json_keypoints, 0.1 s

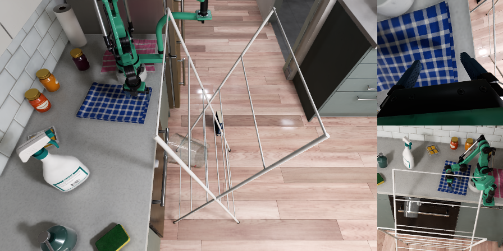R 194 60 65, -22 -4 -97, 15 99 -8, 76. Camera 810 248 754, -55 2 -83, 4 100 0
{"arm": {"points": [221.3, 64.5, 181.4, 187.1, 12.5, 68.2, 201.8, 106.9, 60.9]}}

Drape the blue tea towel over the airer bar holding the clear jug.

{"arm": {"points": [221.4, 64.1, 153.3, 187.3, 11.9, 40.1, 202.0, 106.5, 32.8]}}
